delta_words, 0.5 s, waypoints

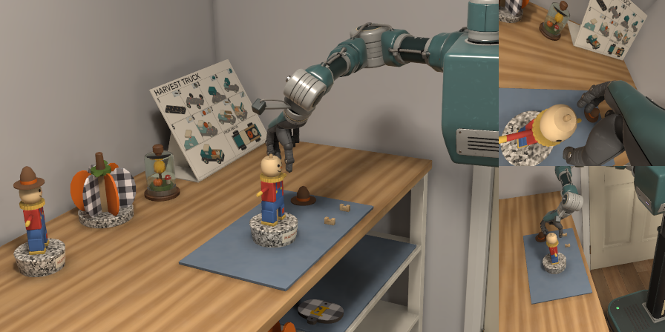R 47 620 1685, 0 100 1, -37 -1 93, 62, tips 15 8 124, 24 85 125, 6 86 126, -10 40 65, -21 39 58. Base. Camera 816, -2 35 94, 100 5 0

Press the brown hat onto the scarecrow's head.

R right 55 down 53 away 91 tipnear 1 ccw 19 close 12t500505500i500497500m500495500r500500501l500500501 B500500500
